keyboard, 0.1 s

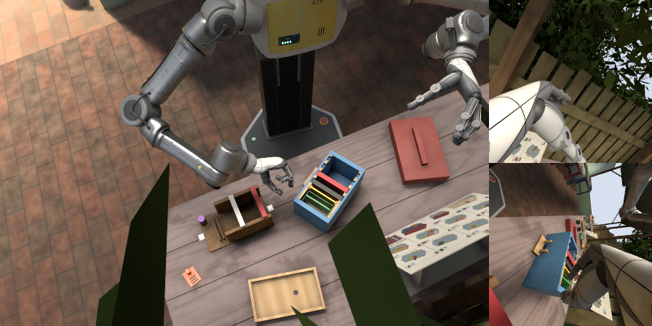R -7 1238 507, 40 73 -55, 83 -4 56, 13, tips 15 30 134, 16 71 135, 7 47 80, -11 44 71. L 327 811 478, -74 30 -60, -59 13 79, 104, tips 9 10 133, 25 -112 135, 6 -113 135, -11 -113 131. Base. Camera 1405, -10 90 43, 99 11 0

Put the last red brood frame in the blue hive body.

R> a21 f2 s5 e3 x1
